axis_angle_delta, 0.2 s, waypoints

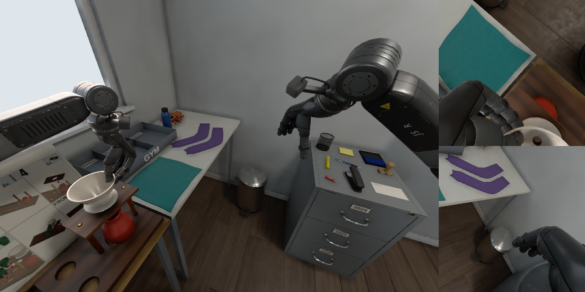R 474 -267 1114, 0 0 -100, 100 0 0, 96, tips 15 -12 123, 21 106 124, 4 106 125, -13 107 122, -28 104 102. L 505 236 1012, -47 43 -77, -58 50 64, 0, tips 15 -39 124, 22 -52 125, 4 -52 125, -12 -47 122, -28 -49 109. Base. Camera 127 -14 1351, 82 -13 -55, -14 -99 1

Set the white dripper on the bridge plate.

right position: 0.0 0.0 0.0
left position: 0.0 0.0 -0.5; rotation: 0.93 0.35 -0.10 0.3; thumb: 0.3 -2.0 -0.9; index: -0.2 1.1 -0.5; middle: 0.0 0.8 -0.4; ring: 0.0 -0.1 0.0; little: 0.0 -0.1 0.0
base: 0.0 0.0 0.0
